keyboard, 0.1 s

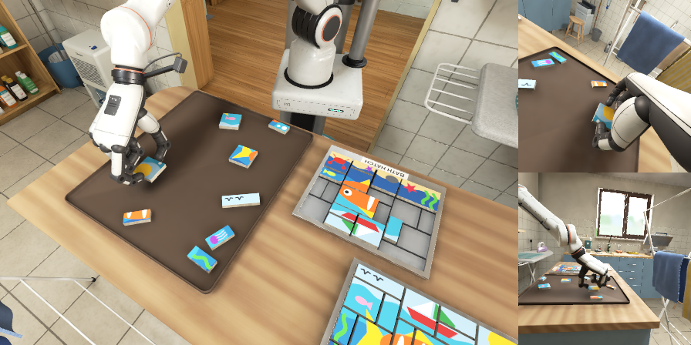R -252 501 410, 15 98 -8, -44 0 -90, 27, tips 24 33 156, 23 99 157, 9 62 91, -14 58 82, -31 58 74. Base. Camera 526, 0 78 63, 100 0 0

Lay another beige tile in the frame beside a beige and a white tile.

> d10 r5 s3 x15 middle 0 0 -1
